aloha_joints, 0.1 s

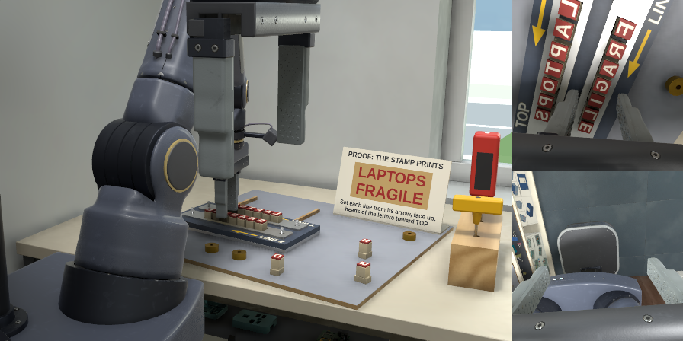R joints -24 11 13 90 -18 92 38, 364 -98 338, 0 0 -100, 0 -100 0, 110. L joints 84 11 -21 110 13 40 -107, -10 565 57, 0 0 -100, 10 -100 0, 43. Torso joints 529. Base. Camera 553 -505 427, -41 88 -24, 90 43 1
[1.462, 0.196, -0.366, 1.924, 0.232, 0.704, -1.862, 0.39, -0.418, 0.187, 0.222, 1.569, -0.319, 1.605, 0.664, 1.00, 0.529, 0.000, 0.000, 0.000]

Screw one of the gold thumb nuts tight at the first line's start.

[1.380, 0.115, -0.437, 2.007, 0.198, 0.699, -1.419, 0.33, -0.418, 0.187, 0.221, 1.570, -0.319, 1.605, 0.664, 1.00, 0.529, 0.000, 0.000, 0.000]
